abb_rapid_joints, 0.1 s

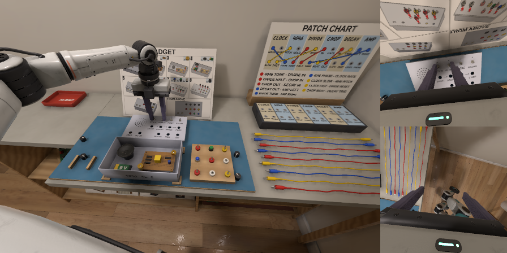R joints 163 79 -128 117 -62 115 -70, 300 -386 254, 0 0 -100, -94 -33 0, 128. L joints 94 43 -97 74 -86 86 -135, 559 299 48, 0 0 -100, 24 -97 0, 43. Torso joints 305. Base. Camera 148 24 457, 68 21 -70, 30 -95 0
T_ROB_R: MoveAbsJ [163.5,79.2,-127.9,116.8,-62.5,115.2,-69.6], vmax, fine, tool0;
T_ROB_R: g_MoveTo 128.0;
T_ROB_L: MoveAbsJ [94.0,42.5,-97.2,73.9,-85.9,86.3,-135.3], vmax, fine, tool0;
T_ROB_L: g_MoveTo 43.3;
Set_torso [305.1];
Set_base [0.0,0.0,0.0];

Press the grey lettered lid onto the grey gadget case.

T_ROB_L: g_MoveTo 33.3;
Set_base [-0.1,0.0,0.0];
